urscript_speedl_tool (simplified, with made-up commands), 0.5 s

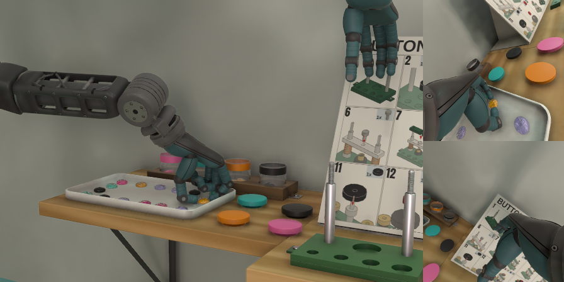R 228 61 958, 0 100 0, 49 0 87, 96, tips 15 -12 123, 21 106 124, 4 106 125, -13 107 122. L -14 312 1109, 0 100 0, -91 0 -41, 11, tips 17 -28 106, 18 -64 107, 7 -44 74, -10 -40 66. Camera 312, 0 17 98, 100 0 0

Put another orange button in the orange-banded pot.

right: speedl(in_tool([0.000, 0.000, 0.000, 0.00, 0.00, 0.00]), a=5)
right: rq_move(0)
right: set_thumb([0.000, 0.000, 0.000])
right: set_index([0.000, 0.000, 0.000])
right: set_middle([0.000, 0.000, 0.000])
right: set_ring([0.000, 0.000, 0.000])
left: speedl(in_tool([0.000, 0.000, -0.016, 0.00, 0.00, 0.00]), a=5)
left: rq_move(238)
left: set_thumb([0.000, -0.003, -0.003])
left: set_index([0.001, 0.006, -0.003])
left: set_middle([0.000, 0.000, -0.006])
left: set_ring([0.000, 0.000, -0.006])
